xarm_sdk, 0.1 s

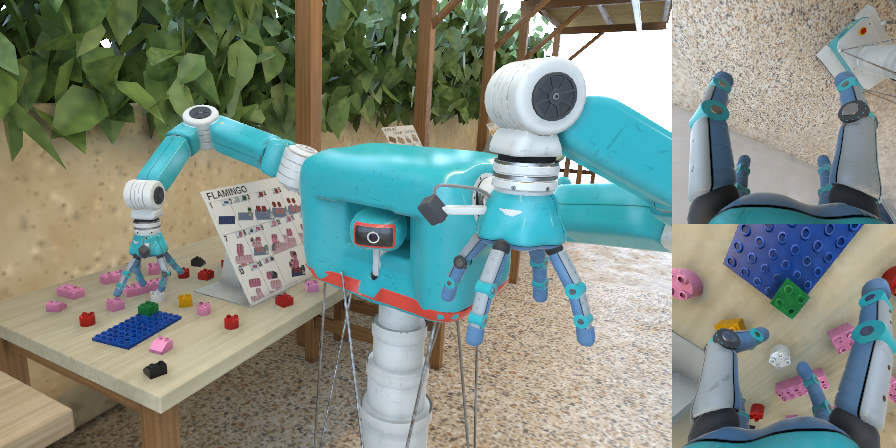R 372 -448 56, 0 0 -100, 23 -97 0, 48, tips 0 -31 123, 92 0 112, 0 31 123, -89 0 115. L 403 432 275, 0 0 -100, 0 -100 0, 126, tips 0 73 123, 73 0 123, 0 -73 123, -73 0 123. Base. Camera 875 636 482, -70 -67 -24, -70 72 1
right.set_servo_cartesian([371.7, -447.7, 56.5, -179.8, 0.1, 13.5])
right.set_gripper_position(322)
right.move_thumb(0.0, -30.6, 123.1)
right.move_index(91.8, 0.0, 112.0)
right.move_middle(0.0, 30.6, 122.7)
right.move_ring(-88.5, 0.0, 115.0)
left.set_servo_cartesian([403.3, 432.1, 274.6, -180.0, 0.2, -0.1])
left.set_gripper_position(850)
left.move_thumb(0.0, 72.7, 123.1)
left.move_index(72.8, 0.0, 123.1)
left.move_middle(0.0, -72.8, 123.1)
left.move_ring(-72.8, 0.0, 123.1)
base.move(0.0, 0.0, 0.0)

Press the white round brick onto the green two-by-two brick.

right.set_servo_cartesian([351.4, -471.0, 55.0, -179.6, 0.3, 7.9])
right.set_gripper_position(327)
right.move_thumb(0.0, -30.3, 123.1)
right.move_index(95.7, 0.0, 108.7)
right.move_middle(0.0, 30.4, 122.6)
right.move_ring(-96.6, 0.0, 107.6)
left.set_servo_cartesian([403.4, 432.2, 274.3, -180.0, 0.2, -0.1])
base.move(0.1, 0.0, 0.0)
